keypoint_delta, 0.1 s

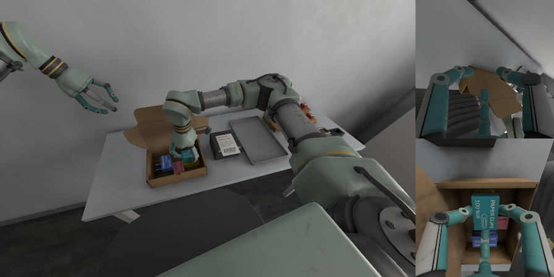R -84 474 337, 0 100 0, -26 0 -97, 47, tips 0 -31 147, 29 16 146, -26 16 146. L -366 308 439, 42 89 16, 17 -25 95, 50, tips 0 33 147, 29 -16 147, -28 -16 147. Base. Head -20 48. Camera 547, 0 75 67, 100 0 0

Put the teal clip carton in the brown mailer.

R500521500497500486504501514t500508498i490492496m506496498 L500500500501499504499501495t500500500i500500500m500500500 B500500500
